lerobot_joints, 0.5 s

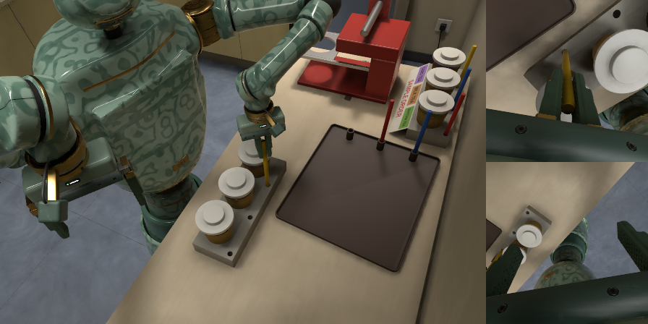R joints 148 52 -107 102 -106 137 -158, 393 -277 471, 0 0 -100, -39 -92 0, 110. L joints 106 44 -105 136 -124 91 31, 345 140 190, 9 -6 -99, -57 -82 0, 12. Torso joints 340. Base. Camera 794 -328 936, -49 42 -77, 74 66 -11
{"right_j1.pos": 147.6, "right_j2.pos": 52.2, "right_j3.pos": -106.9, "right_j4.pos": 102.4, "right_j5.pos": -106.4, "right_j6.pos": 136.7, "right_j7.pos": -157.7, "right_grip.pos": 100, "left_j1.pos": 105.8, "left_j2.pos": 43.6, "left_j3.pos": -104.8, "left_j4.pos": 136.1, "left_j5.pos": -123.9, "left_j6.pos": 90.8, "left_j7.pos": 31.5, "left_grip.pos": 11, "t1.pos": 340.1, "forward.pos": 0.0, "left.pos": 0.0, "turn_left.pos": 0.0}

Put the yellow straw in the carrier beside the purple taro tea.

{"right_j1.pos": 147.6, "right_j2.pos": 52.2, "right_j3.pos": -106.9, "right_j4.pos": 102.4, "right_j5.pos": -106.4, "right_j6.pos": 136.7, "right_j7.pos": -157.7, "right_grip.pos": 100, "left_j1.pos": 102.3, "left_j2.pos": 43.0, "left_j3.pos": -107.2, "left_j4.pos": 135.4, "left_j5.pos": -128.4, "left_j6.pos": 88.7, "left_j7.pos": 33.2, "left_grip.pos": 8, "t1.pos": 340.1, "forward.pos": 0.0, "left.pos": 0.0, "turn_left.pos": 0.0}
